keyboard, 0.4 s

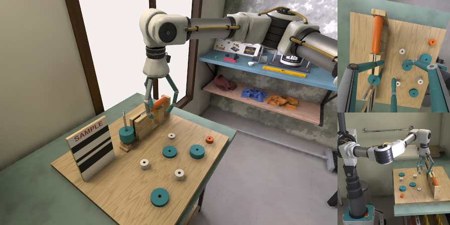R -39 388 565, -1 100 0, 57 1 -82, 64, tips 0 -38 200, 33 19 199, -33 19 199. Base. Camera 554, 0 57 82, 100 -1 0

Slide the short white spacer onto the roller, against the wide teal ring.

> d34 f76 w11 e1 x1
